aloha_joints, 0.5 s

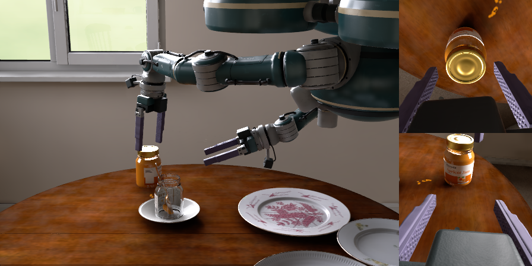R joints 54 9 -103 90 -24 -45 93, 385 141 80, 68 64 -35, 68 -73 0, 80. L joints 81 25 -73 38 72 -85 -158, 491 269 125, 11 2 -99, -20 98 0, 77. Torso joints 514. Camera -558 1130 560, 67 -68 -29, -71 -70 0
[1.406, 0.445, -1.267, 0.658, 1.252, -1.492, -2.757, 0.96, 0.936, 0.163, -1.800, 1.571, -0.420, -0.785, 1.616, 1.00, 0.514]

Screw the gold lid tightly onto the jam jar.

[1.451, 0.613, -1.227, 1.026, 1.281, -1.664, -2.578, 0.96, 0.936, 0.162, -1.800, 1.571, -0.419, -0.786, 1.615, 1.00, 0.514]
